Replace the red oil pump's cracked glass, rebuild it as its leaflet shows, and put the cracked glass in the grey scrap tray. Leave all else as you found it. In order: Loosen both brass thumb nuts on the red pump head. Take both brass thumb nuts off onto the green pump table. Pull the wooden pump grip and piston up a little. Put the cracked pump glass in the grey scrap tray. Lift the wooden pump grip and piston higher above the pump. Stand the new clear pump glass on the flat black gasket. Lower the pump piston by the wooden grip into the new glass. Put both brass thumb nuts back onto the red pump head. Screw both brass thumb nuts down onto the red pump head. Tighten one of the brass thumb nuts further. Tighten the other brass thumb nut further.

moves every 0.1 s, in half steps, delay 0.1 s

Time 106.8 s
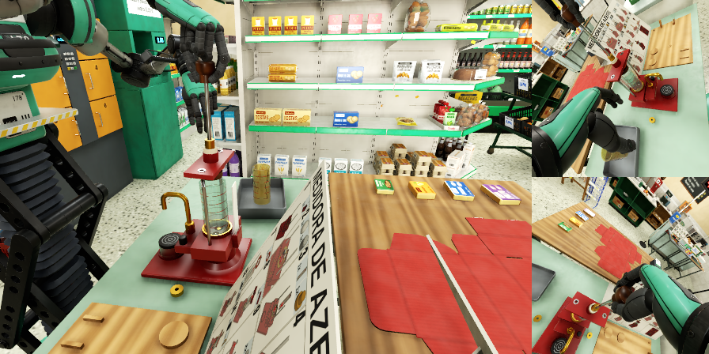C525 R472514395500600501598500479016t515530624i523560625m506562625r490543556l478542551e411496329 L453551447500600500449500586076t515499624i524408626m506408625r490459566l479461560e386522527

R497496501500496500500
hold
R498496499500498500500
R498498499500498500500
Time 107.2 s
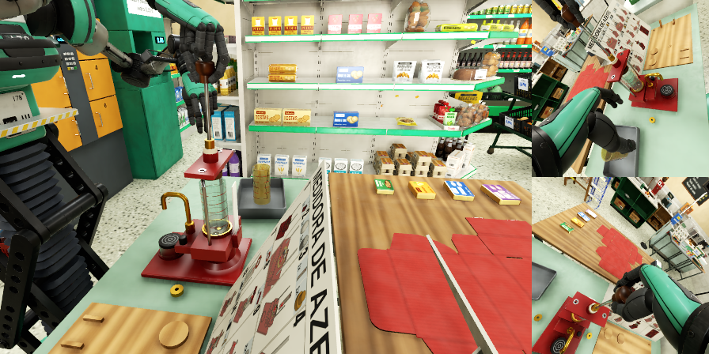C525 R472515396500600501598500481016t515530624i523560625m506562625r490543556l478542551e411496329 L453551447500600500449500586076t515499624i524408626m506408625r490459566l479461560e386522527

R498498499500498500500
R497496501500498500500
hold
hold
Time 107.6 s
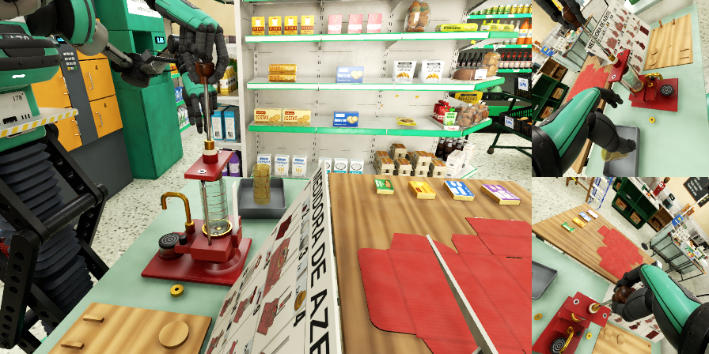C525 R472515396500600501598500482016t515530624i523560625m506562625r490543556l478542551e411497329 L453551447500600500449500586076t515499624i524408626m506408625r490459566l479461560e386522527

R500496500
hold
hold
hold
